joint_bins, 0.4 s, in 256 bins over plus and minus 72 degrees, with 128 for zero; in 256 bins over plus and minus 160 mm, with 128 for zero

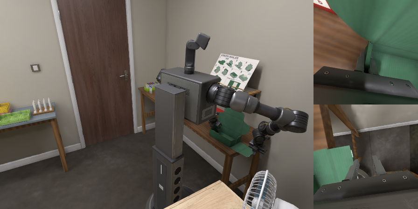R joints 68 56 -117 108 -35 -37 -47, 433 -374 20, 31 -2 -95, -7 -100 0, 40. L joints 51 9 -89 90 -57 -69 -39, 497 15 30, 55 -4 -83, -8 -100 0, 9. Torso joints 853. Base. Camera -825 -777 928, 56 72 -41, 78 -62 -1

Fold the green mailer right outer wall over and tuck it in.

127 128 128 127 129 128 127 93 128 128 128 128 128 128 128 19 128 128 128 128
